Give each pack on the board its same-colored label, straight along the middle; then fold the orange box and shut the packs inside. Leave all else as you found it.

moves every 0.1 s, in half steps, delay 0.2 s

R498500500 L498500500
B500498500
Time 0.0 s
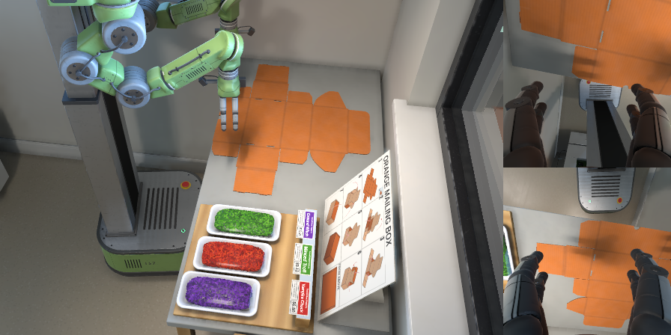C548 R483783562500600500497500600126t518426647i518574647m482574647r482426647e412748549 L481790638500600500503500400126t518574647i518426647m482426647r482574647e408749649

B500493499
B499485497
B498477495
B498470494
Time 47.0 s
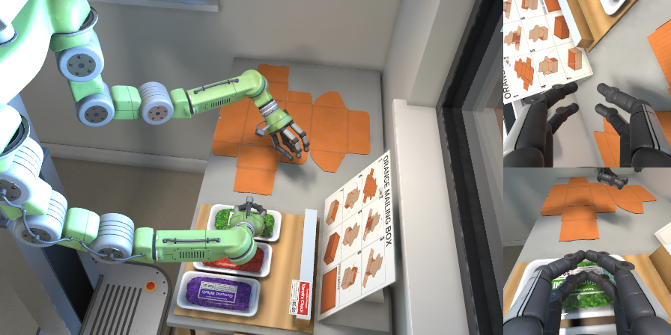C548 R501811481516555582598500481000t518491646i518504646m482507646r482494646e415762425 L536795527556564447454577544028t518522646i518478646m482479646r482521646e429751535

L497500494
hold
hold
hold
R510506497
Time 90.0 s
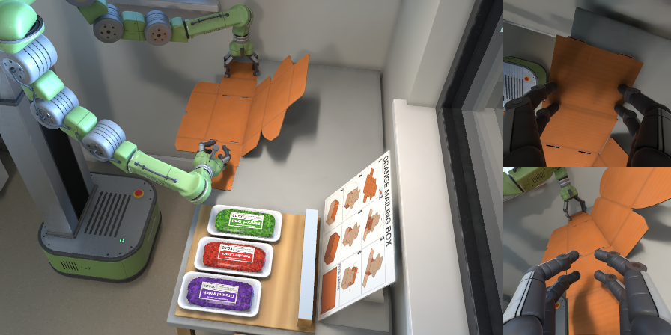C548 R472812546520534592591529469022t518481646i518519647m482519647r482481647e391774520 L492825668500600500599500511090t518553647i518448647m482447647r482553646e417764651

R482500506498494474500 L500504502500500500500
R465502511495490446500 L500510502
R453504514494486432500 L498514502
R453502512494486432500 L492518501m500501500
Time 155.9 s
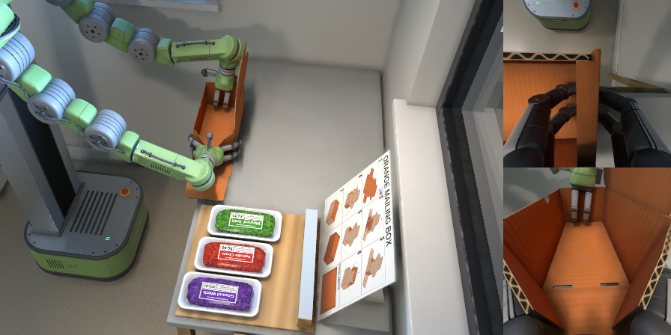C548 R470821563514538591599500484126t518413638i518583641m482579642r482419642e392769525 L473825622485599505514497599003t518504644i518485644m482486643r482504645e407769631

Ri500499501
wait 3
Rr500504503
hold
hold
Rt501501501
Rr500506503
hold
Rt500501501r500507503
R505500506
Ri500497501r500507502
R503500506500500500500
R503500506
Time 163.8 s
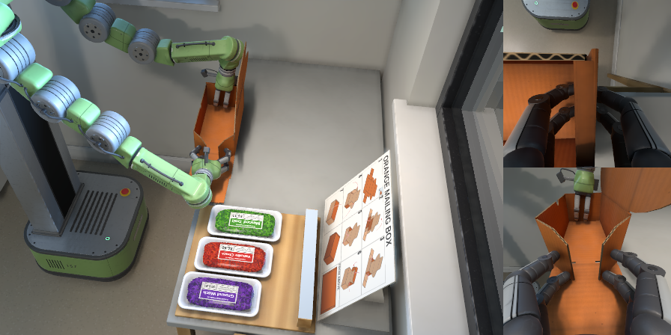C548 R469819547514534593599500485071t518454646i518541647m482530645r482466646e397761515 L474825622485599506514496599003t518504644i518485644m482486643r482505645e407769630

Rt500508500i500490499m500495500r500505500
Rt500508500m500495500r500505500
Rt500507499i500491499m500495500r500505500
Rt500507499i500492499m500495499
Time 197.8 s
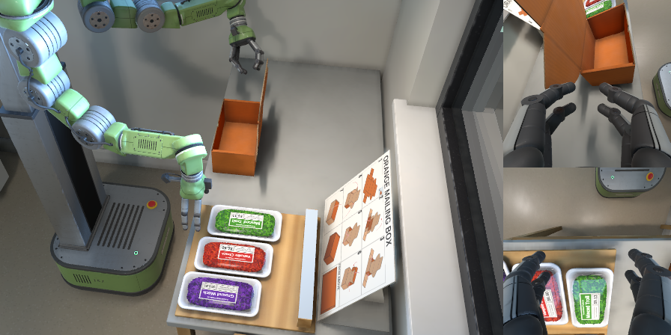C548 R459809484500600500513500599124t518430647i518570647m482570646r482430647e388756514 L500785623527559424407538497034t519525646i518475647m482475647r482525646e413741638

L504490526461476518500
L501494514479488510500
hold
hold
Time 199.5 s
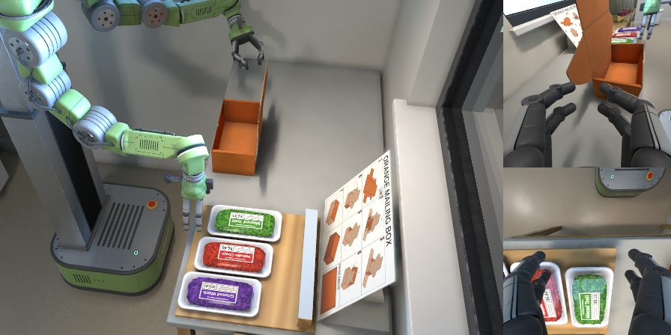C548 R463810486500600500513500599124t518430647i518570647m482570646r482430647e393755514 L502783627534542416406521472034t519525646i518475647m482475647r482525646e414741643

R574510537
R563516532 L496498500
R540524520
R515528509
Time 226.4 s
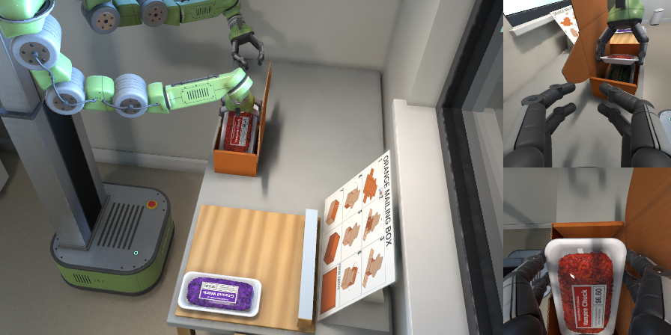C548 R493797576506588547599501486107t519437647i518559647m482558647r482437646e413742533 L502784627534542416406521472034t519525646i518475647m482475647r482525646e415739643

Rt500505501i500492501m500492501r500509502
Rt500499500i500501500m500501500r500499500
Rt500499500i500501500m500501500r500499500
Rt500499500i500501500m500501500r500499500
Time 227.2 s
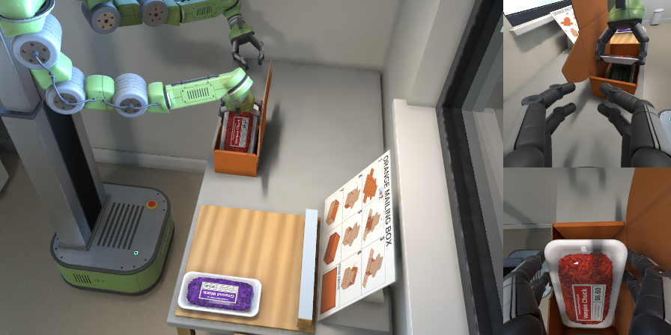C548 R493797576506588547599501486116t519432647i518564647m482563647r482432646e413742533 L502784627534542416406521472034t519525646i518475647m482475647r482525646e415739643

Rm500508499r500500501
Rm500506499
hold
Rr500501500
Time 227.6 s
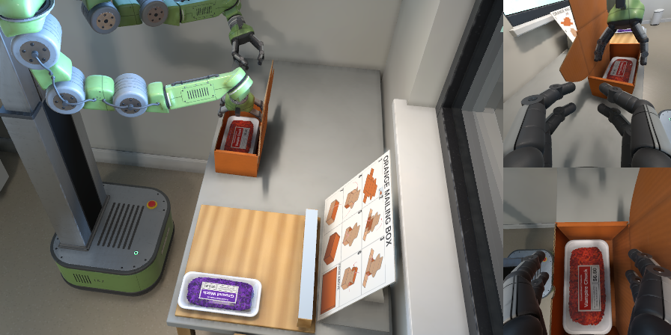C548 R493797576506588547599501486125t519430647i518570646m482572647r482429647e413742533 L502784627534542416406521472034t519525646i518475647m482475647r482525646e415740643

Rm500502499
Rm500501499
Rm500501498
Rm500500498
R494496499m500500499
R480474496500500498500m500498500
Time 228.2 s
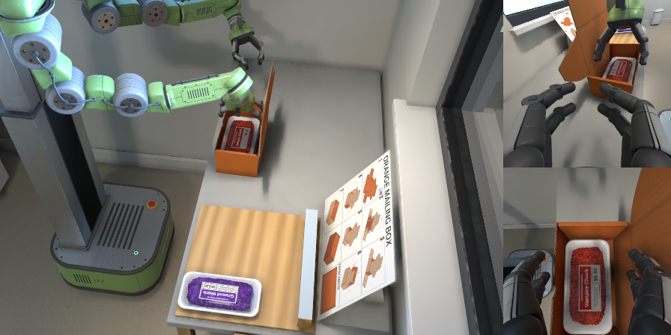C548 R493797576506588547599501486125t519430647i518570646m482572646r482430647e413742533 L502784627534542416406521472034t519525646i518475647m482475647r482525646e415740643

R463454487498494498500m500498501
R453458452493480495500
R452478412491466493500
R452494388489458493500e479508466 Le502498500
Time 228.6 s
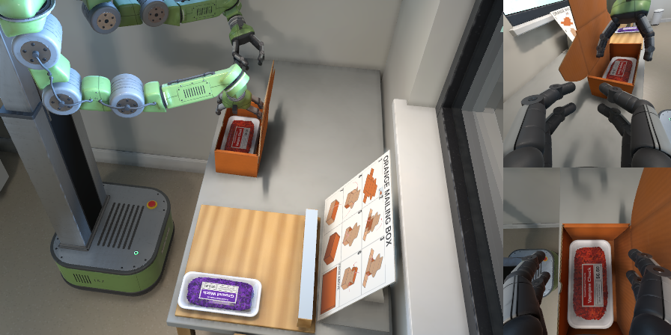C548 R488791575506588546599499488125t519430647i518570646m482571646r482430647e407742532 L502784627534542416406521472034t519525646i518475647m482475647r482525646e415739643

R455500380487454491500
R457502379485452491500
R457502379485452491500
R457504379485456493500
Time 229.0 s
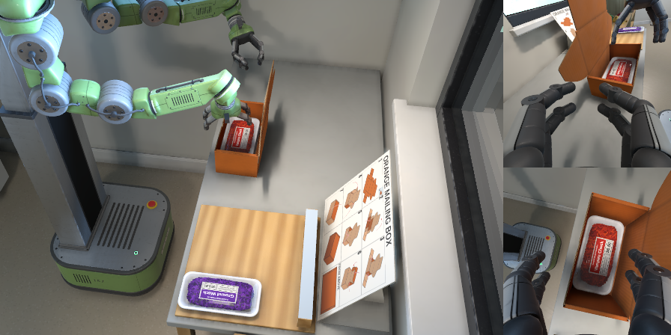C548 R480790556501591541599493513125t519430647i518570646m482570646r482430647e403744526 L502783627534542416406521472034t519525646i518475647m482475647r482525646e415739643

R459510379487460493500
R461516377487462493500
R461520377489464493500
R463522377489466495500
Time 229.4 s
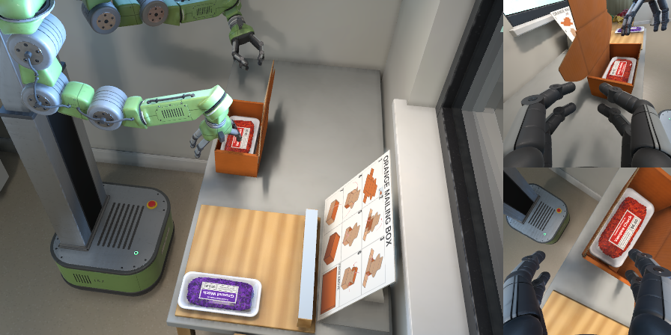C548 R471792528495595531588489546125t519430647i518570646m482570646r482430647e397744519 L502783627534542416406521472034t519525646i518475647m482475647r482525646e415739643

R463524379489468495500
R465524379489470495500
R463524379489470493500
R463524379489470493500
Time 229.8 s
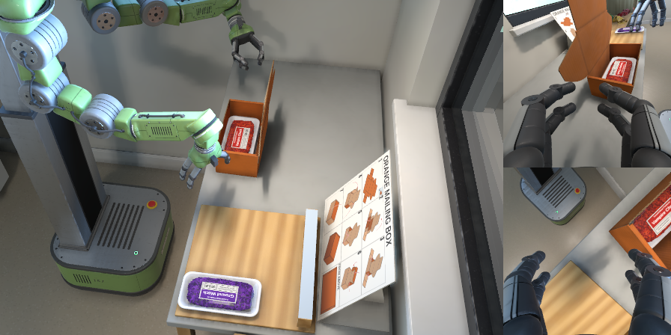C548 R463796504494597524574489566125t519430647i518570646m482570646r482430647e395747513 L502783627534542416406521472034t519525646i518475647m482475647r482525646e415739643

R463524379489470493500
R465524379489468493500
R465524379487468493500
R463524379487470493500
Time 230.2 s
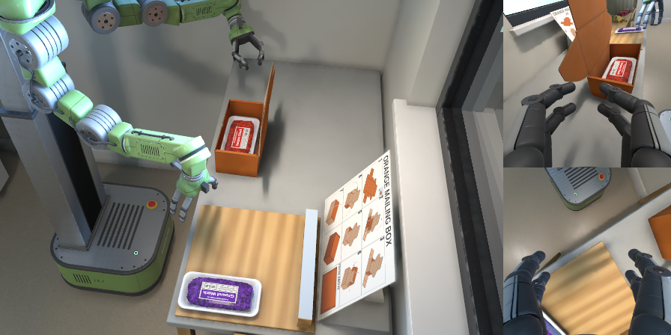C548 R456801479494598517558489581125t519430647i518570646m482570646r482430647e394752506 L502783627534542416406521472034t519525646i518475647m482475647r482525646e415739643

R463522379489470493500
R463522379489470493500
R463522379489470493500
R463522379487470493500
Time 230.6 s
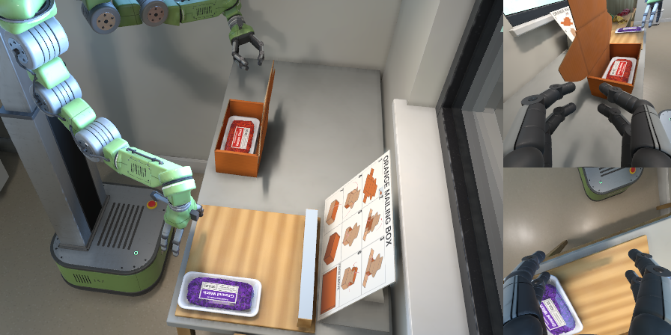C548 R449806455496599510539492592124t519430647i518570646m482570646r482430647e394755497 L502783627534542416406521472034t519525646i518475647m482475647r482525646e415739643

R466520389487470493500
R475514428
R487504471494492499500
hold
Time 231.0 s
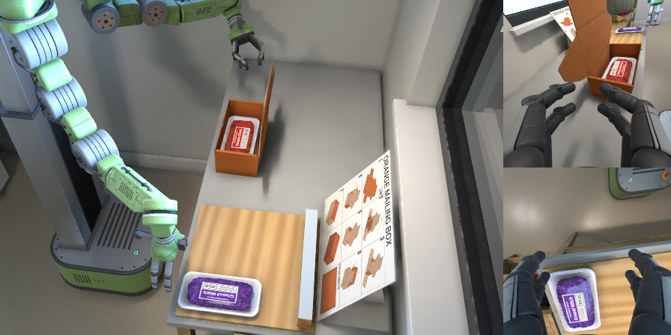C548 R443811431499600503519497598124t519430647i518570646m482570646r482430647e394755488 L502783627534542416406521472034t519525646i518475647m482475647r482525646e415739643

R498498502
R500502500
R503520492500498498500
R506540483498496498500
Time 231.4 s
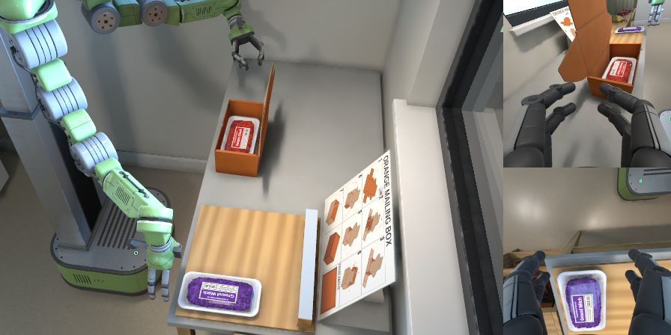C548 R442811430500600501518499598124t519430647i518570646m482570646r482430647e394755488 L502783627534542416406521472034t519525646i518475647m482475647r482525646e415739643

R508550479498496498500
R514546481496496498500
R527532483
R539516488498498500500
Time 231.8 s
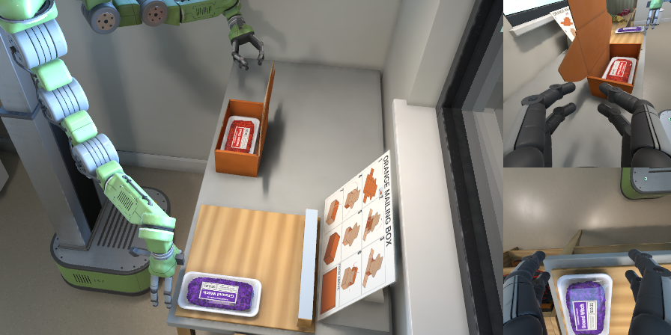C548 R444819426500600501515499599124t519430647i518570646m482570646r482430647e396755486 L502783627534542416406521472034t519525646i518475647m482475647r482525646e415739643

R547504492498498500500
R552500493
R552498495
R548498494
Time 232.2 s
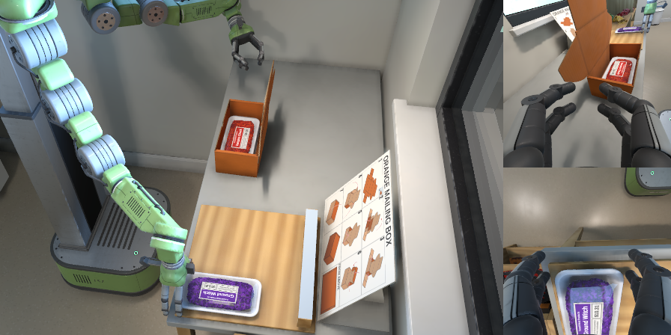C548 R452823424500600500514500599124t519430647i518570646m482570646r482430647e403749481 L502783627534542416406521472034t519525646i518475647m482475647r482525646e415739643

R530498497
hold
hold
hold
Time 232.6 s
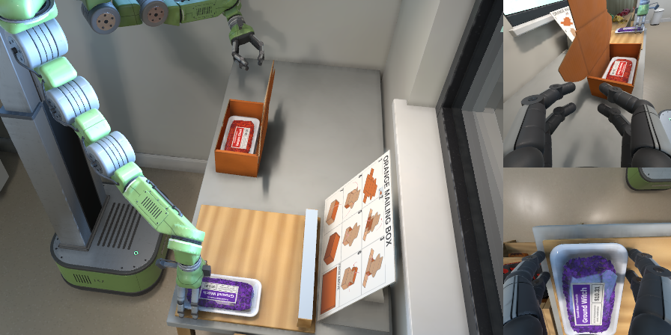C548 R461823423500600500514500599124t519430647i518570646m482570646r482430647e409744478 L502783627534542416406521472034t519525646i518475647m482475647r482525646e415739643

hold
hold
R498498502
hold
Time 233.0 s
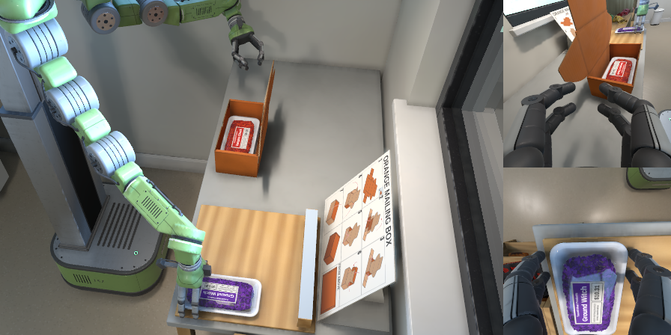C548 R460823423500600499514500599124t519430647i518570646m482570646r482430647e408744478 L502783627534542416406521472034t519525646i518475647m482475647r482525646e415739643

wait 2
Rt500506500i500494500m500494500r500506500
Rt500511500i500488500m500488500r500511500
Rt500511500i500488500m500488500r500512500
Rt500508500i500489500m500493500r500502500
Rt500503502i500489502m500488502r500512502
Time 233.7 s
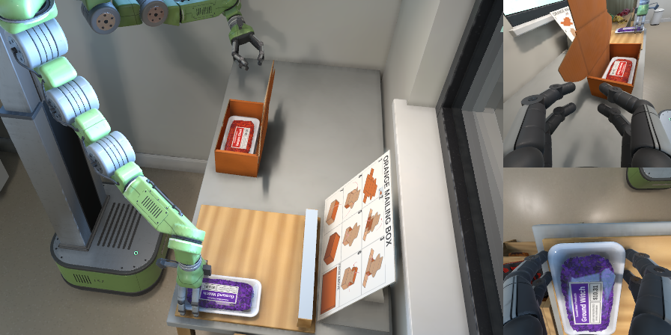C548 R460823423500600500514500599109t519438646i518562646m482563646r482437646e408744478 L502783627534542416406521472034t519525646i518475647m482475647r482525646e415739643

R498496502t500512503i500476503m500475503r500526503
Rt500521503i500466501m500465501r500538501
Rm500466501
hold
hold
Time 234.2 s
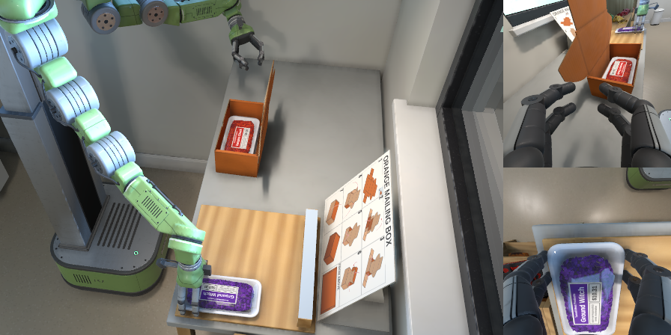C548 R460823423500600500514501599106t519438647i518559647m482560647r482437646e408744478 L502783627534542416406521472034t519525646i518475647m482475647r482525646e415739643

Rr500537501
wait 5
R492470503
R487444507500502498500
R488432527500510498500
R495438551500522500500
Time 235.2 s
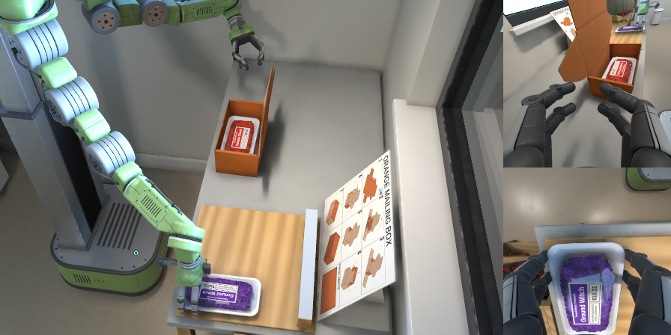C548 R459818423500600499514501599106t519438647i518559647m482560647r482437647e406746480 L502783627534543416406521472034t519525646i518475647m482475647r482525646e415739643

R507450576502532500500
R516464591502540500500
R519472599502544500500
R517472599502544500500
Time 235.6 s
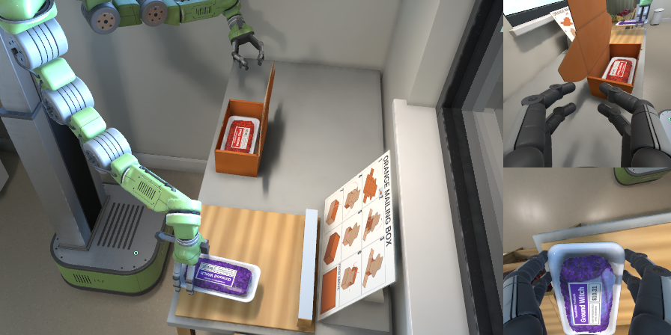C548 R460808436501600499534501594106t519438647i518559647m482560647r482437647e403750489 L502783627534542416406521472034t519525646i518475647m482475647r482525646e415739643

R517472601502544500500
R517472601502544500500
R517472601502544500500
R517470599504544500500
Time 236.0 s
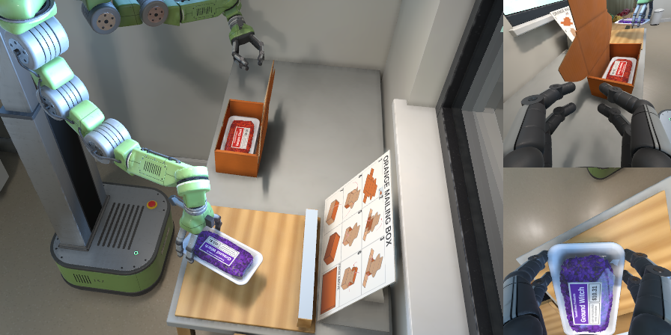C548 R465802457500600498562501579106t519438647i518559647m482560647r482437647e401752500 L502783627534542416406521472034t519525646i518475647m482475647r482525646e415739643

R517472599502544500500
R519472599502544500500
R519476601502542500500
R519480601502538500500
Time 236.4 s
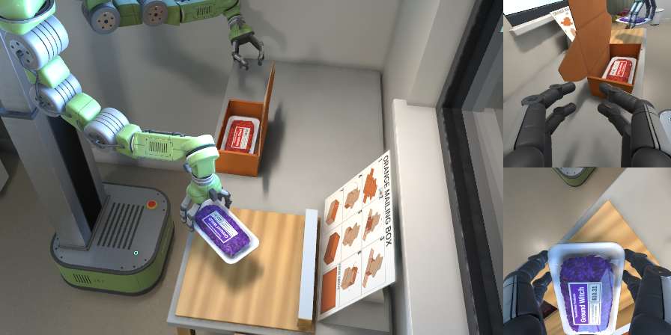C548 R469797476500600499583501556106t519438647i518559647m482560647r482437647e399750509 L502783627534542416406521472034t519525646i518475647m482475647r482525646e415739643

R519486601504534500500
R521488600504532500500
R523492600502528500500
R523494600502526500500
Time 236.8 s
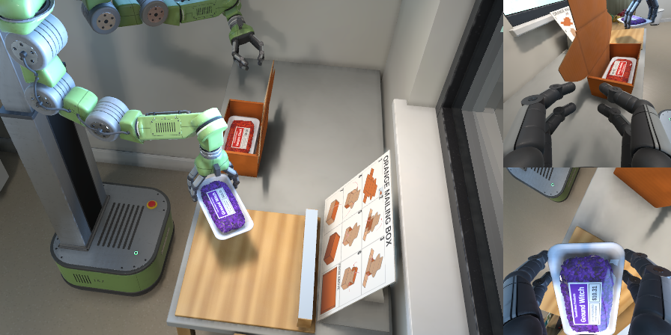C548 R473794497500600500594500533106t519438647i518559647m482560647r482437647e400746516 L502783627534542416406521472034t519525646i518475647m482475647r482525646e415739643

R521496600502524500500
R521494600504524498500
R521496600504524500500
R523494598502524500500
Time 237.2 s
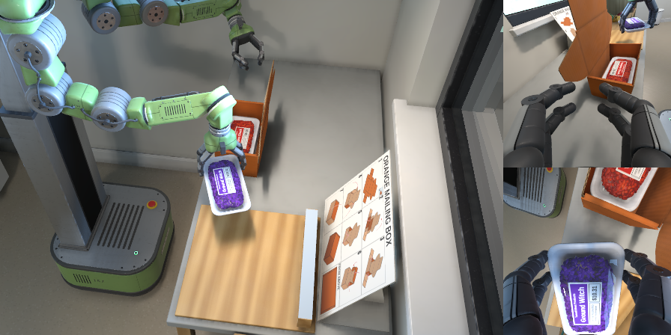C548 R478793515500600500598500518106t519438647i518559647m482560647r482437647e402744520 L502784627534542416406521472034t519525646i518475647m482475647r482525646e415739643

R523494598502524500500
R523496598502524498500
R523496596502524498500
R521494596502522500500
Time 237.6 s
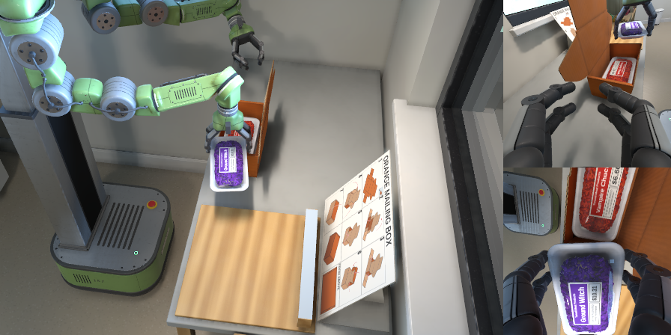C548 R484793538500600502600500498106t519438647i518559647m482560647r482437647e407740529 L502784627534542416406521472034t519525646i518475647m482475647r482525646e415739643

R521494593504518500500
R520496587504512498500
R517496579502508498500
R515496571
